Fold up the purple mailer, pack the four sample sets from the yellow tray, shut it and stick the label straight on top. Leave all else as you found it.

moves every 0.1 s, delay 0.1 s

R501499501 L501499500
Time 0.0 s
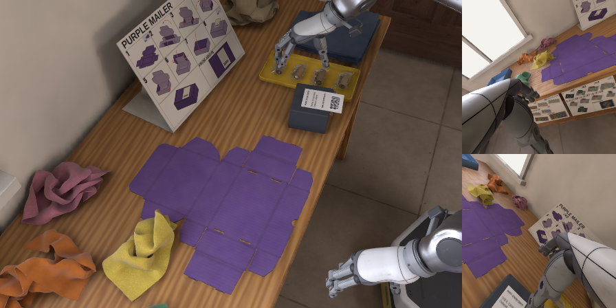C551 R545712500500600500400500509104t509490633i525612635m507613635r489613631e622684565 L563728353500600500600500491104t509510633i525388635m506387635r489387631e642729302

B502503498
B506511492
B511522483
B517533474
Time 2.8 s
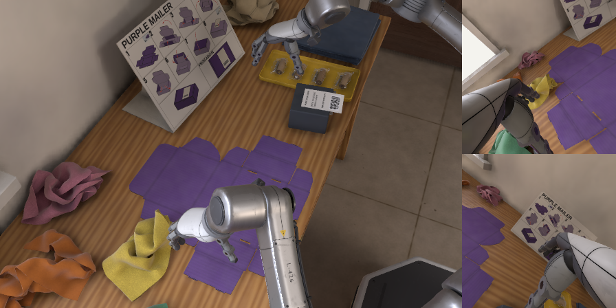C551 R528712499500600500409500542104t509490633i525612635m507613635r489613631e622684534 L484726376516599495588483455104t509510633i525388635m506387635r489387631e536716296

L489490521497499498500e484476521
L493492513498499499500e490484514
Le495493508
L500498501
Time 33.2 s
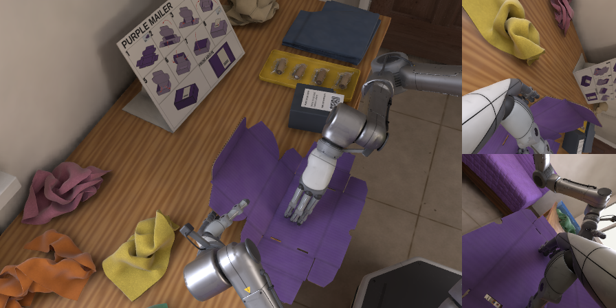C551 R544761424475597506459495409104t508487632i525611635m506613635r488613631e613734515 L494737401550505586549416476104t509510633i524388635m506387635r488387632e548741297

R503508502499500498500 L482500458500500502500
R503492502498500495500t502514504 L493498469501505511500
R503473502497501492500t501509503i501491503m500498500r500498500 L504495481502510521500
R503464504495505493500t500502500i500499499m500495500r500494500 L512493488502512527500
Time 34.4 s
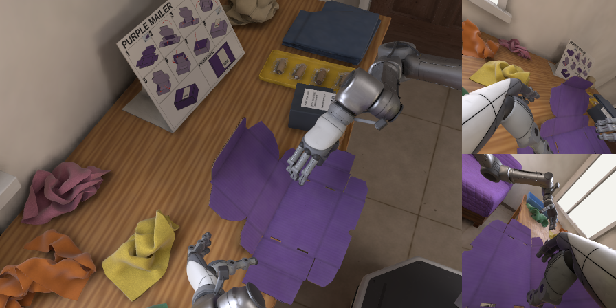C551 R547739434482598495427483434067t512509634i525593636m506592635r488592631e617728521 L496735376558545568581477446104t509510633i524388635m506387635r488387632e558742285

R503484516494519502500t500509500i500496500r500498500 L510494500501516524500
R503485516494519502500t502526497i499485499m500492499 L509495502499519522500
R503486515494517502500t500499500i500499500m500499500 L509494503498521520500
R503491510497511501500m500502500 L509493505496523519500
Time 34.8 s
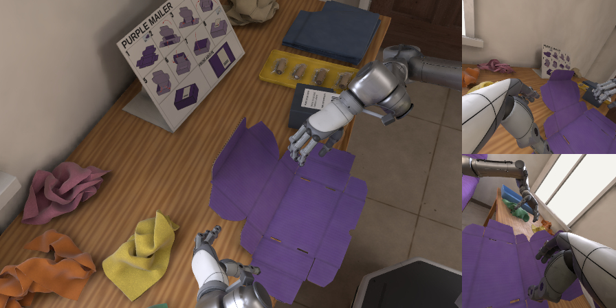C551 R547733440477597492413476458048t514521634i524585636m506587635r489589631e621732522 L500734375553563556569505428104t509510633i524388635m506387635r488387632e557742286

R502496504t498487501i501507500 L509493507496523519500
R501499500500501500500 L509493509496523519500
L508494510496522518500e480491518
L509494511495522518500e480490519
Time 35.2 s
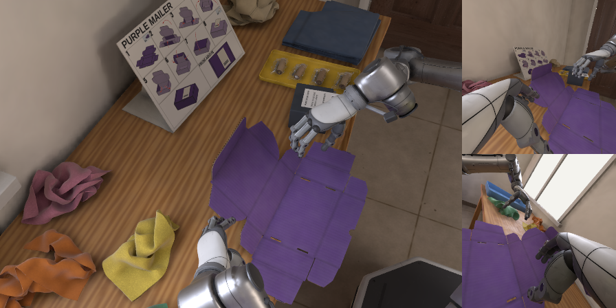C551 R548731442476597491409474467059t512513634i525589635m506589635r489589631e622732522 L503732377548580536540517410104t509510633i524388635m506387635r488387632e550738291

L509494512495523519500
L508494512496523519500
L508494512496523519500
L509494511496522519500
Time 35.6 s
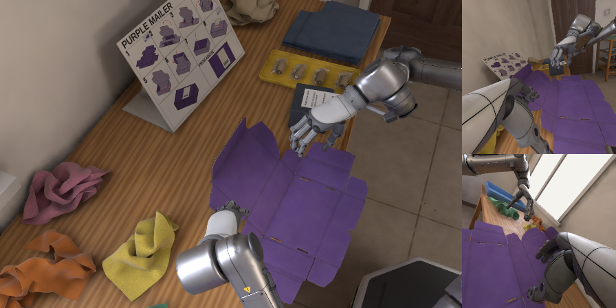C551 R548731442476597491409474467059t512513634i525589635m506589635r489589631e622733522 L505731380534592517505517402104t509510633i524388635m506387635r488387632e543734298

L509494511496522519500e486483510
L509495511496522519500e487478505
L509495510496521518500e488481506
L506497506497513511500
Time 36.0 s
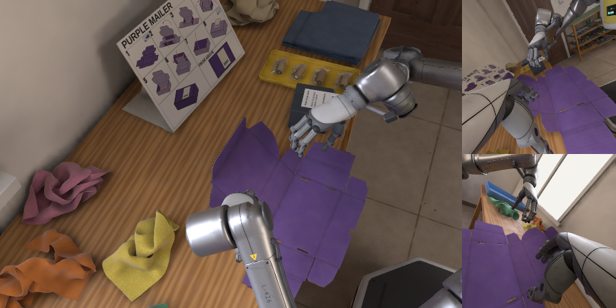C551 R548731442476597491409474467059t512513634i525589635m506589635r489589631e622732522 L507729384511599505470508405104t509510633i524388635m506387635r488387632e537727302

L503498502499505504500
hold
hold
hold
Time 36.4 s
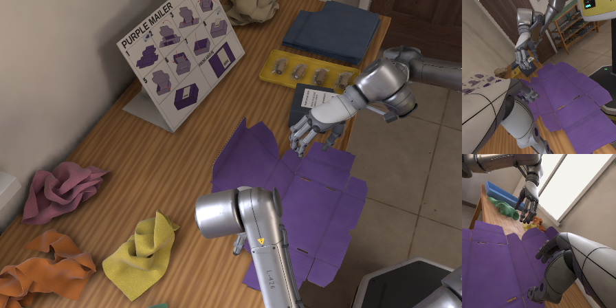C551 R548731442476597491409474467059t512513634i525589635m506589635r489589631e622733522 L508729386501600502458502409104t509510633i524388635m506387635r488387632e536724303

L501499501 B493503500
B482508499
B469514499
B458519499
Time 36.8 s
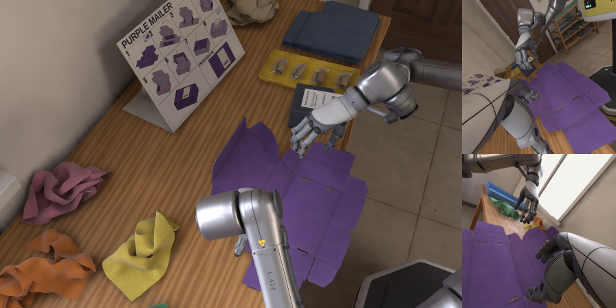C551 R549731441476597490409474468059t512513634i525589635m506589635r489589631e624733519 L510729384502600501458502409104t509510633i524388635m506387635r488387632e538724300

B448523499
B443526498
B441527498
B442526498
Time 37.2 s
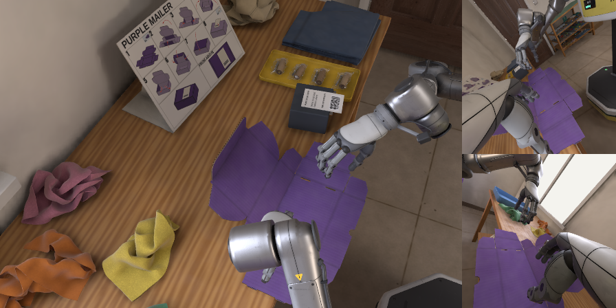C551 R565730424475597491409474468059t512513634i525589635m506589635r489589631e639733503 L525729368501600502458502409104t509510633i524388635m506387635r488387632e552724284

B446524498
B453521499
B463517499
B476511499
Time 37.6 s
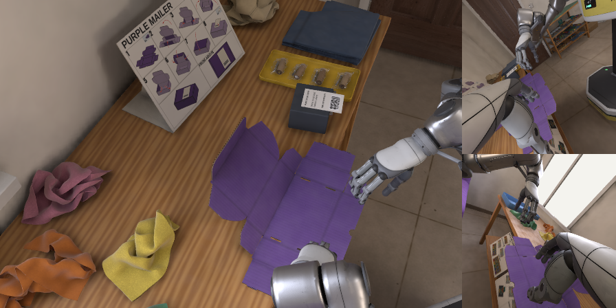C551 R581730406475597491409474468059t512513634i525589635m506589635r489589631e655733485 L540728350501600502457502410104t509510633i524388635m506387635r488387632e567724267

hold
hold
hold
hold
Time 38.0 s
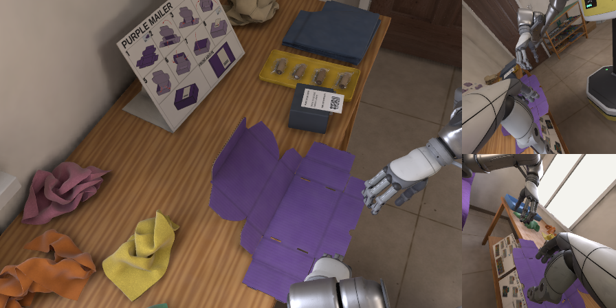C551 R585731401475597491409474469059t512513634i525589635m506589635r489589631e660733480 L544729345501600502457502410104t509510633i524388635m506387635r488387632e571724263

hold
hold
hold
hold
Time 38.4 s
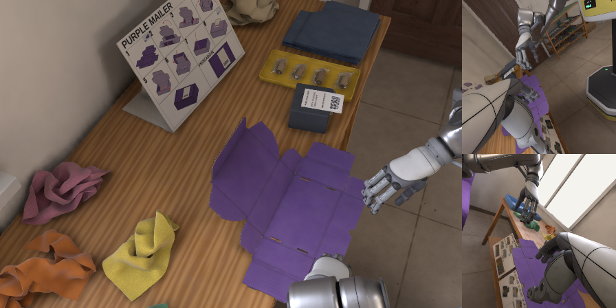C551 R585731401475597491409474468059t512513634i525589635m506589635r489589631e660733480 L544729345501600502457502410104t509510633i524388635m506387635r488387632e571724262

R499505507499505505500 L499503523
R498511512498510510500 L498507544
R498516517498513512500 L497510558500501500500
R497516517498513512500 L497510559500501501500
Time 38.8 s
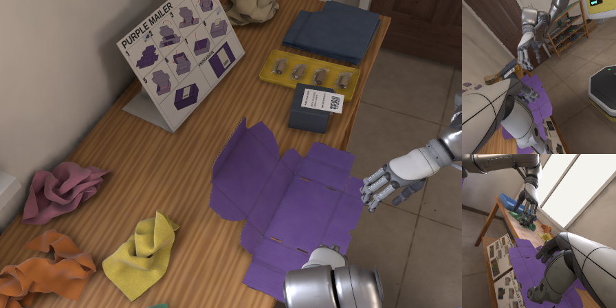C551 R584733404469595492409468475060t512513634i525589635m506589635r489589631e664738479 L544730354502600502457503410104t509510633i524388635m506387635r488387632e568725269

R497516516499513512500 L497510558
R497516514499513513500 L497510556
R497520514499513513500 L496510557501501501500
R496524512498512512500 L496510557
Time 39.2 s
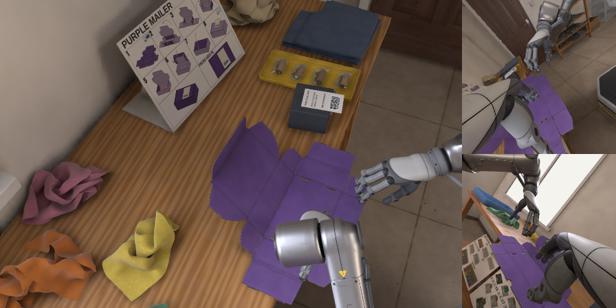C551 R581739411453588497412453492060t512513634i525589635m506589635r489589631e675752474 L542735377502600501456502410104t509510633i524388635m506387635r488387632e564726288

R497532507499508508500 L496511557
R498534501 L497512555501500502500
R499524498 L498519546
L499528533
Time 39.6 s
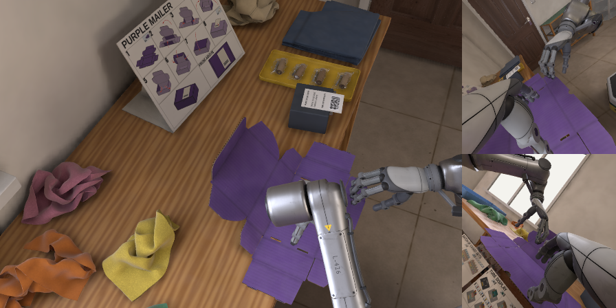C551 R580751414443582502418443503060t512513634i525589635m506589635r489589631e687764465 L540740400502600501455502411104t509510633i524388635m506387635r488387632e563724308

L499539517
L500543506
L500536500
L501525499
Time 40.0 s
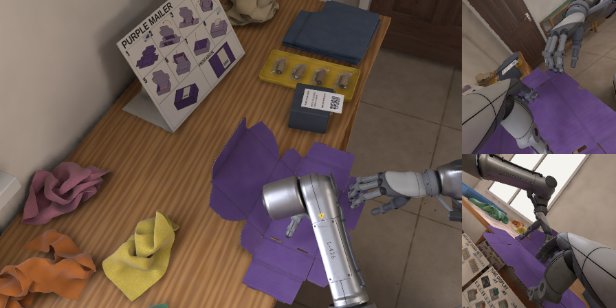C551 R579753414443582502418443503060t512513634i525589635m506589635r489589631e688765464 L540754409501600501455502411104t509510633i524388635m506387635r488387632e566729315

L501518499
L501515500
R500500500 L501514499m500500501
hold
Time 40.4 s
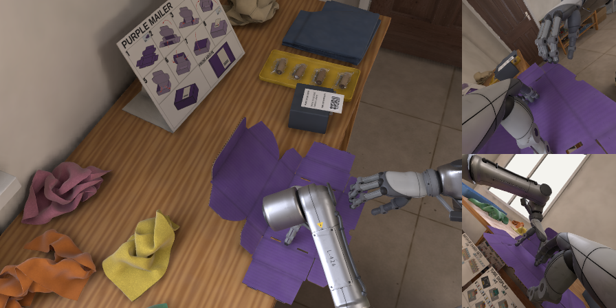C551 R580753414443582502418443503060t512513634i525589635m506589635r489589631e688765464 L540761409500600503455503411104t509511633i524388635m506388634r488387632e568733314

hold
Lm501498502
hold
Lt500497501
R499500500
R498500500e497497503 Lm500498502
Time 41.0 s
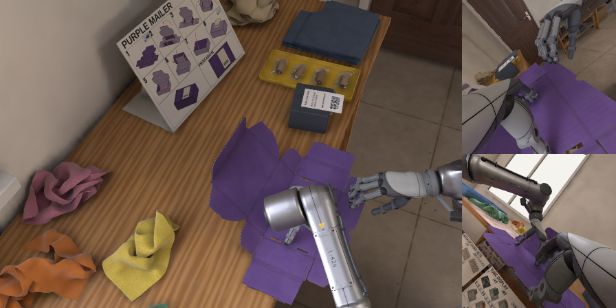C551 R580753414443582502418443503060t512513634i525589635m506589635r489589631e688765464 L540761409500600504455503411104t509511633i524388635m507388635r488387632e568733314

Lm500497502
Lt500497501
hold
L501514499497501499500
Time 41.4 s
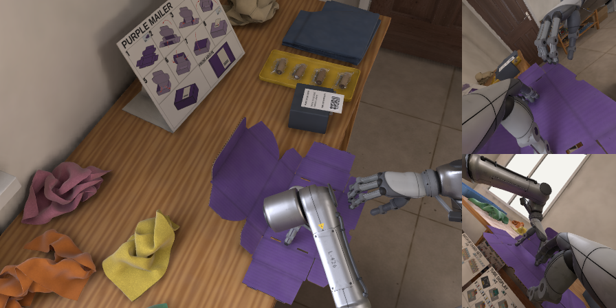C551 R579753414443582502418443503060t512513634i525589635m506589635r489589631e688765465 L540761409500600504455504411104t509511633i524388635m507388635r488387632e568733314

R500507500 Lm499497502
R500520500
R497526501
R491521504
R485511507
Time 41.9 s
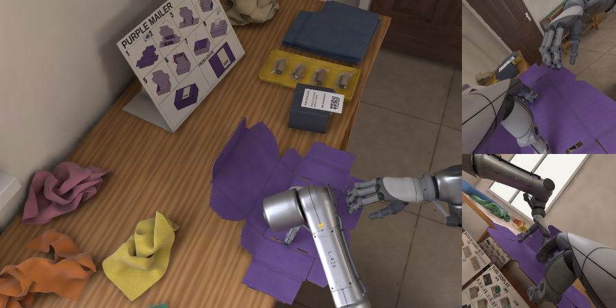C551 R579759414443582502418443503060t512513634i525589635m506589635r489589631e691767463 L540761409500600504455504411104t509510633i524388635m506388636r488387632e568733314

R482503509
R483493509500501499500 Lt500497501m500496501
R488483507500504498500e477490505
R490475506500508495500e468489502 Lm500496500
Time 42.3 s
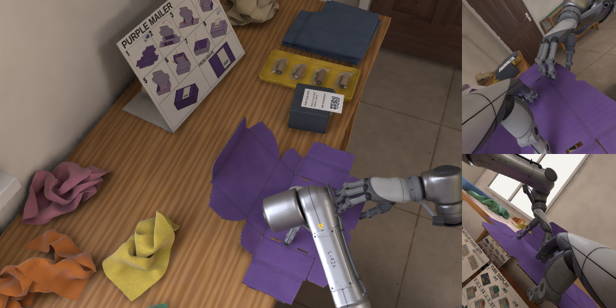C551 R572761417443582502418443503060t512513634i525589635m506589635r489589631e688766463 L540761409500600504455504411104t509510633i524388635m507388636r488387632e568733314

R489472507499512492500e458488497
R484473509499514490500t501505500
R480477511499514489500t501508500
R477481513498514488500t501509500
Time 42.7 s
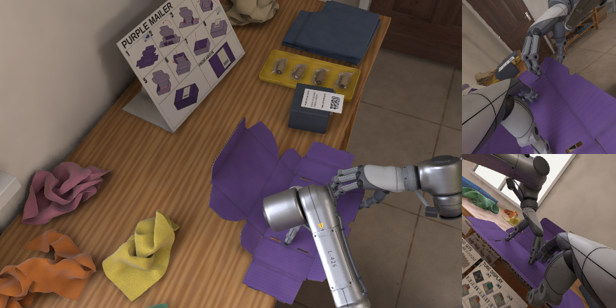C551 R568752420452587508414451516065t512507634i525589635m506589635r489589631e673762463 L540761409500600504455503411104t509510633i524388635m506387635r488387632e568733314

R475487515497514488500t502510500
R475492515497513489500
R476497514498511492500t502511500
R479501513498508494500t502512500e479487495
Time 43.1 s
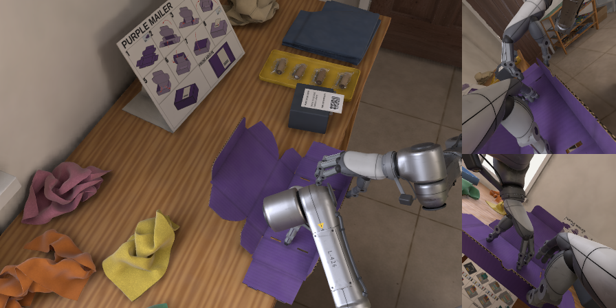C551 R560747426468594511412466535064t512508634i525589635m506589635r489589631e656756458 L540761409500600504455503411104t509510633i524388635m506387635r488387632e568733314

R481504511498506495500t502512500
R493502506499502497500t502512499
R511497497501496501500t502512499
R525487495502490504500
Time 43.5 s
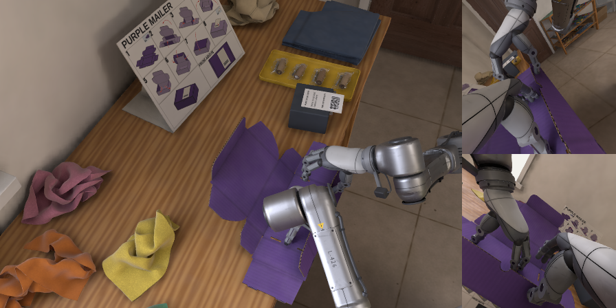C551 R554748430477597511413474543060t512512634i525589635m506589635r489589631e650752456 L540761409500600504455503411104t509510633i524388635m506387635r488387632e568733314

R527476500502486505500
R522471510501483504500t500501500i500502500m500502500r500503500
R516474521501481502500t499493501i500506500m500506500r500506500
R510483533501481500500t497484501i500509500m500509500r500509500e531481540 Lm501497502
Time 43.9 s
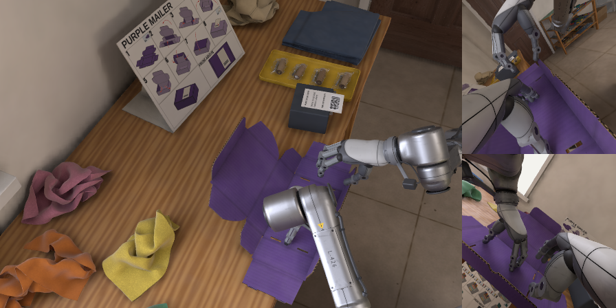C551 R563740429469595509409468526052t514521633i525589635m506589635r489590631e657752463 L540761409500600504455503411104t509510633i524388635m506387635r488387632e568733314

R505492544500481498500t497482500i500510500m500510500r500510500e535478541
R502499550500481497500t498484499i500510500m500510500r500510500
R501501552499480497500t498487499i500510500m500511500r500510500
R500501552499480497500t498489499i500509500m500511500r500510500 Lt500498501
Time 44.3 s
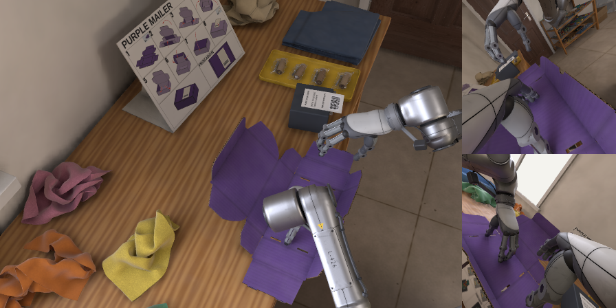C551 R566735442469595503405469504080t511503634i525600636m506600635r488601631e670743479 L540761409500600504455504411104t509510633i524388635m506387636r488387632e568733314

R500501553500481497500r500507500 L501514499m501496501
R500501553500481497500i500503500r500504500
R500501552500481497500
R500500540499486498500
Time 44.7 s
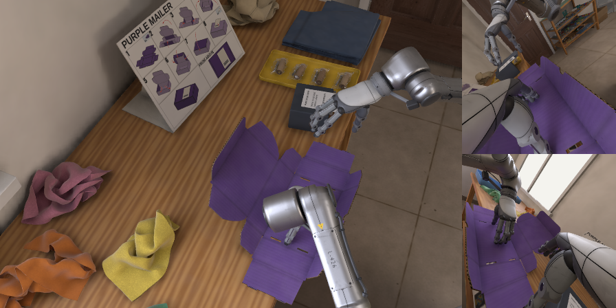C551 R566736465475597494407474474104t509490633i525611635m506612635r488613631e680731490 L540761409500600504455504411104t509510633i524388635m507387636r488387632e568733314

R499499521500493499500 Lm500496500
hold
R499500500500500500500
R500500499
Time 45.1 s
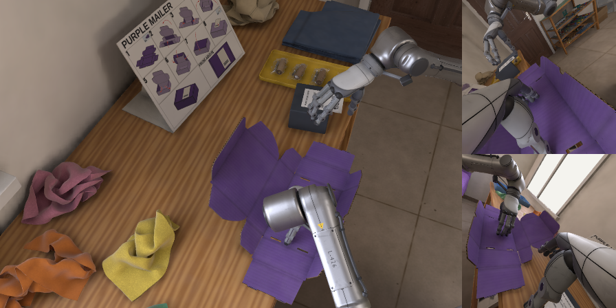C551 R567736476478597491411476462104t509490633i525611635m506612635r488613631e680724493 L540761409500600504455504411104t509510633i524388635m507387635r488387632e568733314

hold
Rt500504501i500504498m500501500
Rt504526505i501516493m500509499r500503499
Rt511565500i503532482m500524495r498513496
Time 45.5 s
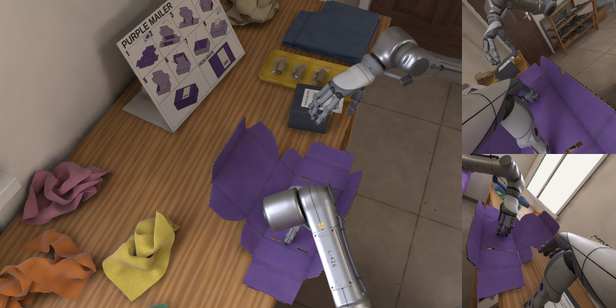C551 R567736476478597490411476462104t509491633i525611635m506613635r488613631e681725493 L540761409500600504455503411104t509510633i524388635m506387635r488387632e568733314

Rt517592480i503538474m499540485r496523490
Rt516582466i503529475m498535482r494533480
Ri502515485m499524483r495528479
Rm499512489
